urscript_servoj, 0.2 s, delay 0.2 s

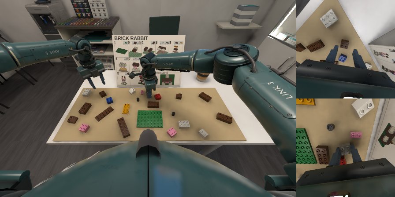R joints 90 3 -112 60 -78 72 -48, 539 -3 760, 0 0 -100, 97 23 0, 31. L joints 97 41 -108 75 -81 78 -106, 554 276 820, 0 0 -100, 66 -75 0, 46. Torso joints 289. Base. Head 0 49. Camera 107 0 1214, 66 0 -75, 0 -100 0
servoj([1.5772, 0.0473, -1.9511, 1.0446, -1.3677, 1.2521, -0.8372]) # right
rq_move(184) # right
servoj([1.6892, 0.7139, -1.8887, 1.3119, -1.4175, 1.3655, -1.8501]) # left
rq_move(149) # left
set_torso([0.289])
set_base([0.000, 0.000, 0.0000])
set_head([0.0012, 0.8552])

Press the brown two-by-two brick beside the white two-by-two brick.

servoj([1.6037, 0.0621, -1.9430, 1.0828, -1.3615, 1.2670, -0.8138]) # right
rq_move(254) # right
servoj([1.6765, 0.7212, -1.8936, 1.3298, -1.4277, 1.3480, -1.8382]) # left
set_head([-0.0003, 0.8552])
